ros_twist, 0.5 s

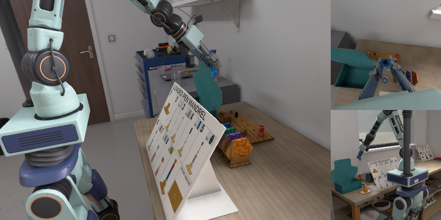R 609 60 310, 68 1 -73, 27 -93 24, 20. Base. Camera 237 -737 501, 18 90 -39, 97 -23 -9

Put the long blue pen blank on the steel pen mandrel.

twist: {linear: {x: -0.144, y: 0.098, z: -0.010}, angular: {x: -0.01, y: -0.39, z: -0.57}}
gripper: {position: 0.000}
cmd_vel: {linear: {x: 0.000, y: 0.000}, angular: {z: 0.000}}
